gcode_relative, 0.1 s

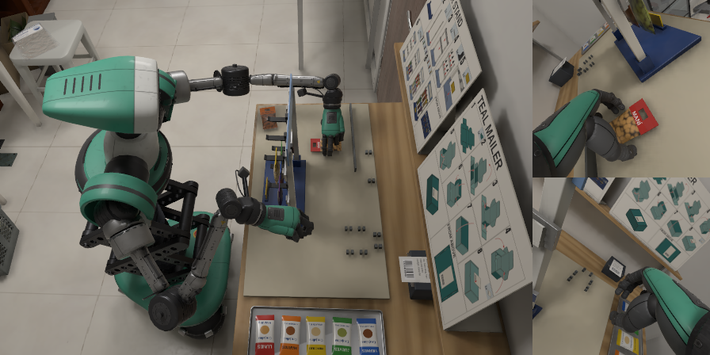R 545 -256 1033, 26 1 -97, 97 0 26, 30, tips 15 24 125, 23 69 125, 7 69 125, -10 40 66, -21 39 59. L 646 202 824, 1 -1 -100, 0 100 -1, 68, tips 15 -5 124, 24 -88 126, 7 -88 125, -10 -40 66, -22 -39 60. Base. Camera 574 -817 2079, -9 57 -82, 100 5 -7

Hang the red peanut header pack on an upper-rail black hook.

T1 G91 G1 X0.0 Y0.0 Z0.0 A0.0 B0.0 C0.0 S29.9
T2 G91 G1 X0.0 Y0.0 Z0.0 A0.0 B0.0 C0.0 S51.3
T2 M100 (thumb) -0.2 -2.0 -0.1
T2 M100 (index) 0.0 1.9 0.1
T2 M100 (middle) 0.0 3.3 0.0
